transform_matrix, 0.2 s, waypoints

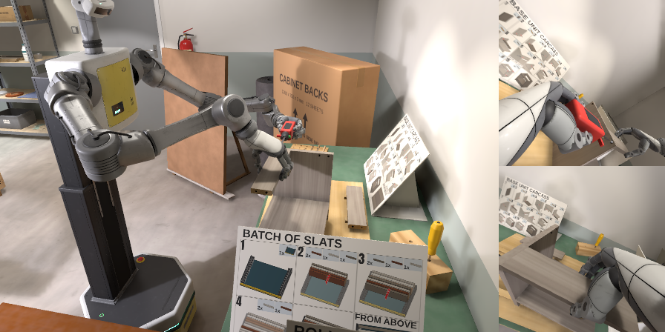R 750 -257 1013, -2 21 -98, 100 -8 -3, 53, tips 13 16 134, 25 85 135, 7 86 135, -11 86 131. L 760 92 1008, -7 -100 2, -100 7 2, 35, tips 14 -25 134, 26 -76 136, 7 -77 134, -12 -68 131. Base. Camera 896 -1190 1509, -20 87 -45, 98 21 -3
right matrix: 0.083 0.996 -0.016 0.750 0.975 -0.078 0.207 -0.257 0.205 -0.033 -0.978 1.013; gripper: 0.053; thumb: 0.013 0.016 0.134; index: 0.025 0.085 0.135; middle: 0.007 0.086 0.135; ring: -0.011 0.086 0.131
left matrix: 0.021 -0.997 -0.073 0.760 0.022 0.074 -0.997 0.092 1.000 0.019 0.023 1.008; gripper: 0.035; thumb: 0.014 -0.025 0.134; index: 0.026 -0.076 0.136; middle: 0.007 -0.077 0.134; ring: -0.012 -0.068 0.131
base: 0.000 0.000 0.000

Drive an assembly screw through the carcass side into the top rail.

right matrix: 0.080 0.996 -0.027 0.749 0.975 -0.073 0.212 -0.253 0.209 -0.043 -0.977 1.014; gripper: 0.038; thumb: 0.015 0.071 0.111; index: 0.023 0.053 0.126; middle: 0.006 0.066 0.130; ring: -0.011 0.078 0.131
left matrix: 0.007 -0.997 -0.075 0.759 0.028 0.075 -0.997 0.086 1.000 0.004 0.028 1.009; gripper: 0.020; thumb: 0.014 -0.075 0.111; index: 0.022 -0.045 0.125; middle: 0.006 -0.057 0.127; ring: -0.012 -0.070 0.131
